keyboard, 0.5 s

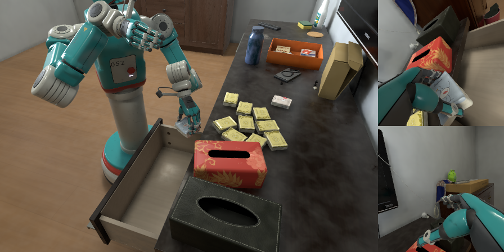R -61 171 487, 93 35 -8, 4 -33 -94, 63, tips 10 -8 81, 14 69 82, 3 70 83, -8 70 80, -19 69 68. L -13 454 526, -13 99 -9, -58 0 82, 61, tips 10 5 82, 14 -66 83, 3 -66 83, -9 -64 80, -18 -63 71. Camera 1022, 0 65 76, 100 0 0

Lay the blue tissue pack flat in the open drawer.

L> a27 f10 s11 e20 x16
